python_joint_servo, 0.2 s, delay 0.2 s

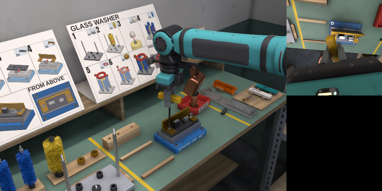R joints -7 4 92 0 83 166, 699 80 185, 0 0 -100, 36 -93 0, 19. Camera 19 713 749, 69 -53 -50, -62 -78 -4
arm.servo_j([-0.125, 0.076, 1.609, -0.002, 1.456, 2.898])
arm.gripper.move(0.019)

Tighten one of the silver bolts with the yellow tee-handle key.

arm.servo_j([-0.124, 0.073, 1.598, 0.000, 1.462, 2.312])
arm.gripper.move(0.000)
